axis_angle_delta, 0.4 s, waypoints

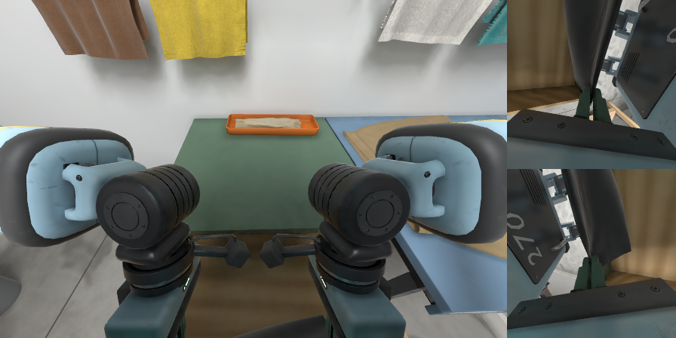R 228 -110 835, -56 -3 -83, 83 1 -56, 4. L 226 102 835, -56 0 -83, -83 0 56, 7. Base. Head 0 45. Camera 241 0 1156, 71 0 -71, 0 -100 0

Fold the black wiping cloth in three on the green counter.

right position: 1.3 0.1 4.8; rotation: 0.04 -1.00 -0.02 2.4; gripper: 0.0
left position: 1.3 -0.1 4.8; rotation: -0.12 -0.99 -0.08 2.4; gripper: 0.4
base: 0.0 0.0 0.0
head: -0.1 -0.2
